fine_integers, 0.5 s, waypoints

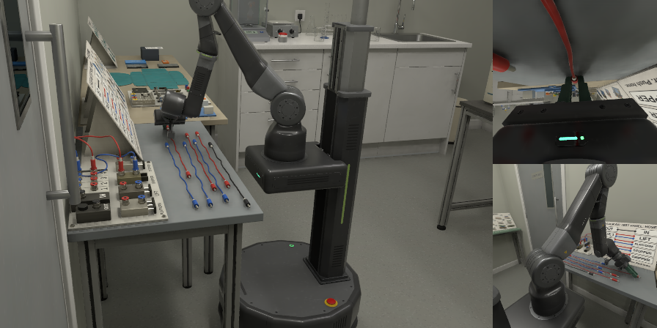R 432 -299 16, -1 -79 -62, 100 -1 0, 11. Base. Camera 650 1490 590, -27 -89 -38, -96 28 4
43179,-29896,1609,16840,16766,-8233,1149,0,0,0

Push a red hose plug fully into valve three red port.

43817,-23965,7500,21447,15168,-7737,38,-1,5,2
